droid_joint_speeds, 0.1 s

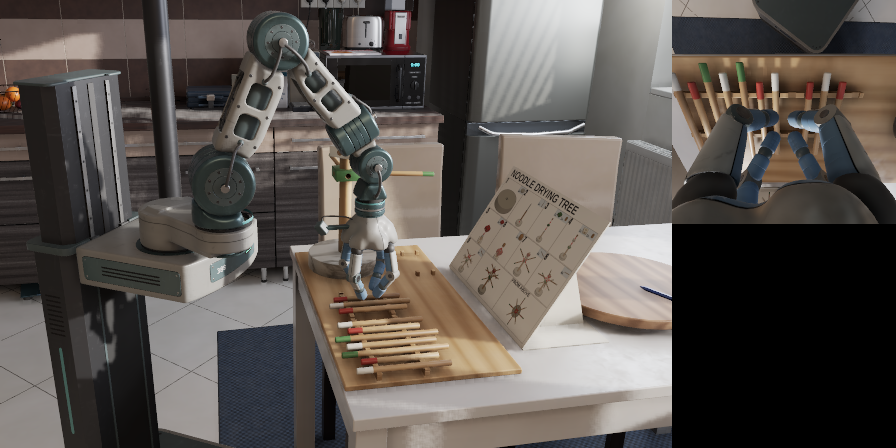R joints 22 -59 17 133 0 30 -41, 431 108 853, 1 0 -100, 22 98 0, 25, tips 0 -23 158, 21 0 158, 0 21 158, -21 0 158. Torso joints 582. Base. Camera 816 -1087 1439, -34 88 -34, 93 36 1

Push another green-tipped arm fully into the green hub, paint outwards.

[0.17, 0.28, 0.18, -0.33, 0.00, 0.15, -0.45, 0.83, 0.000, 0.000, 0.000, 0.000, 0.000, 0.000, 0.000, 0.000, 0.000, 0.000, 0.000, 0.000, 0.000, 0.000, 0.000, 0.00]
